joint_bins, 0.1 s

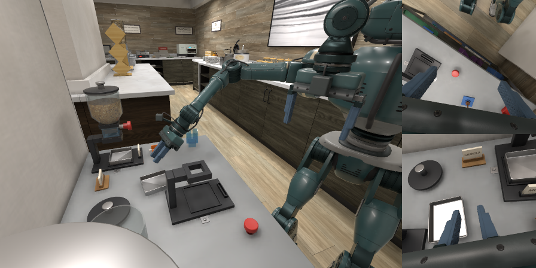R joints 91 64 -119 77 -123 26 54, 609 -507 77, 69 -17 -71, -23 -97 1, 30. L joints 111 2 -90 81 -69 94 -100, 410 -74 296, 0 0 -100, 0 100 0, 110. Torso joints 350. Base. Camera 861 41 461, -59 -67 -44, -75 66 1

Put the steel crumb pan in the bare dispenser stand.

128 129 128 129 129 128 127 69 128 128 128 128 128 128 128 255 128 128 128 128
